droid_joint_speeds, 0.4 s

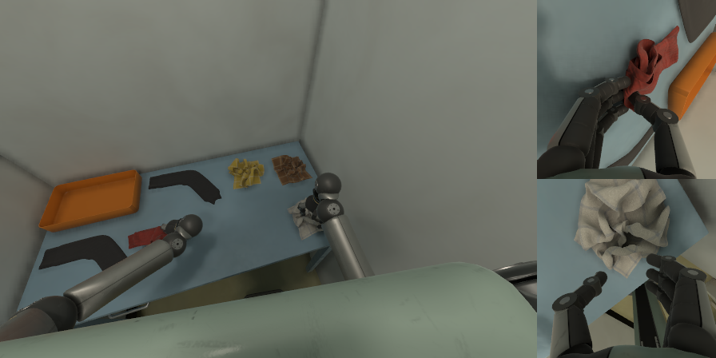R joints -6 5 -7 111 18 -105 115, 423 -234 905, 1 1 -100, -57 -82 -1, 57, tips 0 -38 145, 23 37 147, 0 37 147, -23 37 147. L joints 19 38 -65 88 20 -87 -75, 481 354 823, 27 61 -74, 31 68 67, 5, tips 0 11 147, 23 -4 147, 0 -11 148, -23 -2 147. Torso joints 909. Base. Head -9 54. Camera 125 -10 1625, 57 -9 -81, -15 -99 0

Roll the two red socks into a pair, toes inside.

[0.00, 0.00, 0.00, 0.00, 0.00, 0.00, 0.00, 0.55, 0.000, 0.000, 0.000, 0.000, 0.000, 0.000, 0.000, 0.000, 0.000, 0.000, 0.000, 0.000, 0.00, 0.00, 0.00, 0.00, 0.00, 0.01, 0.00, 1.00, 0.000, -0.023, -0.013, 0.000, 0.008, -0.004, 0.000, 0.014, -0.005, 0.000, 0.013, -0.005, 0.000, 0.000, 0.000, 0.000, 0.00, 0.00]
